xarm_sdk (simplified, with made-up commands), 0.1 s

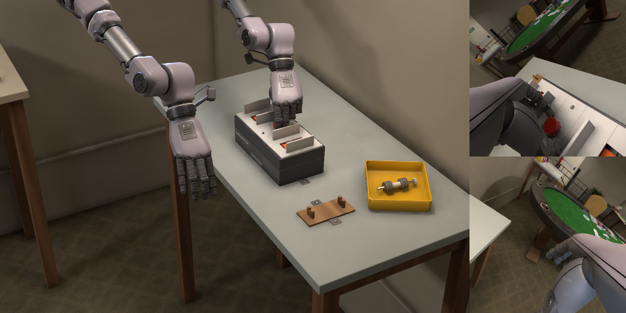R 621 44 166, 0 0 -100, 100 0 0, 96, tips 15 -12 123, 26 105 124, 5 106 125, -16 106 122, -40 102 103. L 377 340 102, -1 0 -100, -97 23 1, 18, tips 15 -23 125, 22 -70 126, 5 -44 74, -11 -40 65, -27 -38 59. Base. Camera 1942 -349 1124, -79 28 -55, 35 94 -2
right.set_servo_cartesian([620.8, 44.0, 166.3, -179.9, 0.0, 90.0])
right.set_gripper_position(850)
right.move_thumb(15.0, -12.1, 123.1)
right.move_index(25.9, 105.4, 124.4)
right.move_middle(5.0, 106.3, 125.3)
right.move_ring(-16.1, 106.2, 121.7)
right.move_little(-39.7, 102.0, 103.2)
left.set_servo_cartesian([376.9, 340.2, 102.3, 179.2, 0.0, -103.1])
left.set_gripper_position(162)
left.move_thumb(14.6, -23.3, 124.9)
left.move_index(22.5, -69.5, 125.8)
left.move_middle(5.0, -43.8, 73.9)
left.move_ring(-11.3, -40.4, 65.4)
left.move_little(-27.1, -37.6, 59.2)
base.move(0.0, 0.0, 0.0)

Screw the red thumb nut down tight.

right.set_servo_cartesian([621.2, 44.0, 166.5, -180.0, 0.0, 90.0])
left.set_servo_cartesian([377.0, 339.2, 103.3, 179.7, 0.0, -77.6])
left.set_gripper_position(158)
left.move_thumb(14.7, -23.4, 124.9)
left.move_index(22.1, -70.2, 125.8)
left.move_middle(5.0, -43.8, 74.1)
left.move_ring(-11.4, -40.4, 65.6)
left.move_little(-27.3, -37.5, 59.6)
base.move(0.1, 0.1, 0.0)
